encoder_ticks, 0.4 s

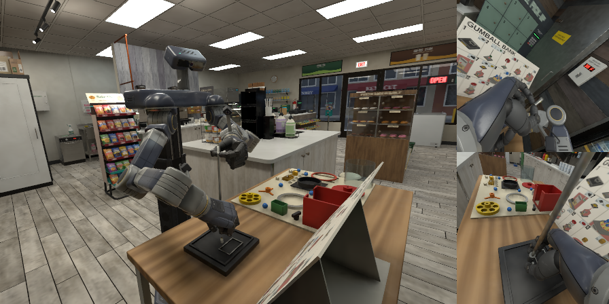R joints 65 57 -51 59 86 -99 -47, 467 -392 964, -28 32 -91, 76 65 0, 18, tips 15 29 124, 23 62 125, 6 62 125, -10 40 67, -21 39 60. L joints -26 68 -59 58 23 -24 116, 479 -404 1180, -16 -97 -18, -99 16 2, 0, tips 19 -35 106, 19 -53 108, 6 -45 63, -10 -43 56, -22 -42 51. Torso joints 632. Base. Camera 769 -852 1314, -49 84 -22, 87 49 -4
2789,2699,1473,2718,3022,919,1510,18,15,29,124,23,62,125,6,62,125,-10,40,67,-21,39,60,1750,2823,1377,2711,2304,1771,3367,0,19,-35,106,19,-53,108,6,-45,63,-10,-43,56,-22,-42,51,632,0,0,2048

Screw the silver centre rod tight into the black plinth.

2789,2699,1473,2719,3022,919,1510,7,14,33,124,23,54,125,6,56,125,-10,40,67,-21,39,60,1750,2824,1376,2712,2305,1771,3367,0,20,-40,104,20,-49,106,6,-45,63,-10,-44,55,-21,-41,51,632,0,0,2048
